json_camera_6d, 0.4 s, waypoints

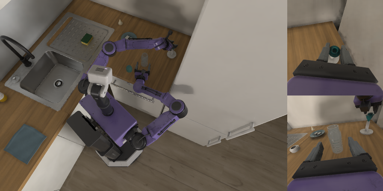R -1 -231 1315, 15 -84 52, 99 14 -4, 81. L 235 -397 1352, 63 -20 75, 59 74 -30, 36. Base. Camera 2112, 2 -39 -92
{"right": {"position": [-0.001, -0.231, 1.315], "rotation": [0.038, -0.517, -0.855, 0.989, 0.144, -0.044], "gripper": 0.081}, "left": {"position": [0.235, -0.397, 1.352], "rotation": [0.497, -0.638, -0.589, 0.595, 0.744, -0.304], "gripper": 0.036}, "base": [0.000, 0.000, 0.000]}

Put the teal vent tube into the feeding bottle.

{"right": {"position": [-0.001, -0.231, 1.315], "rotation": [0.038, -0.517, -0.855, 0.989, 0.144, -0.044], "gripper": 0.081}, "left": {"position": [0.235, -0.396, 1.354], "rotation": [0.497, -0.638, -0.589, 0.594, 0.744, -0.305], "gripper": 0.030}, "base": [0.000, 0.000, 0.000]}
